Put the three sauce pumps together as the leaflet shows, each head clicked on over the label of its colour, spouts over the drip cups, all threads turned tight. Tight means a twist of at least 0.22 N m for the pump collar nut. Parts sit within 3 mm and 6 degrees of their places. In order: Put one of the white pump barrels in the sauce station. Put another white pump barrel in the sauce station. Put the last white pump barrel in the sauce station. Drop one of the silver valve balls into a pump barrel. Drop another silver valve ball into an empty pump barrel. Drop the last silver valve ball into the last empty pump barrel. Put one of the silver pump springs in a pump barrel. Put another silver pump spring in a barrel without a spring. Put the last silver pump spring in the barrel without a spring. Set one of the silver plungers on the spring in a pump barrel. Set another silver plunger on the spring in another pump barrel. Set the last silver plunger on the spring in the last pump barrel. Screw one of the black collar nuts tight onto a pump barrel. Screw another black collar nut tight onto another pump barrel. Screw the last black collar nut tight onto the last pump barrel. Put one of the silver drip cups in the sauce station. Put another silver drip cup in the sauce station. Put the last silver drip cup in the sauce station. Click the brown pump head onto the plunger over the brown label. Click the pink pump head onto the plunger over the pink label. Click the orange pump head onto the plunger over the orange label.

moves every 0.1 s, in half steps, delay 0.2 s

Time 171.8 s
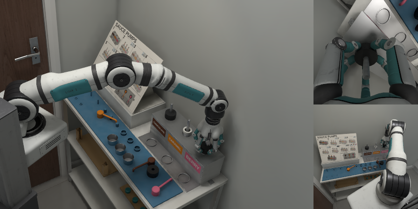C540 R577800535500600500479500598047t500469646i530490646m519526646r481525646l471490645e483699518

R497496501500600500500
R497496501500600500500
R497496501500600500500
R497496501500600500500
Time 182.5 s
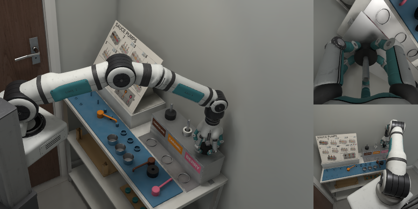C540 R577801535500600500479500598047t500468646i530490646m518525646r482525646l470490646e483699519

R496496498500600500500
R496496498500602500500
R496496498500602500500
R496496498501600498500
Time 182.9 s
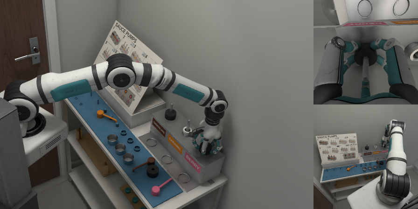C540 R577801535500600500561500579047t500468646i530490646m518525646r482525646l470490646e484699519

R496496498501600498500
R496496498500600500500
R498496499500600500500
R497496501500600500500
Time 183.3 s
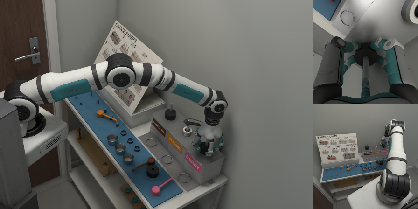C540 R577801535500600500599500515047t500468646i530490646m519525646r482525646l470490646e483699518

R496496500500600500500
R496496498500602500500t500505498i491504497m495493497r505492497l509502497
R498496499501602498500t500501499i497501499m498498499r502498499l503501499
R498496499501594498500t500499500i501500500m500501500r500501500l499500500
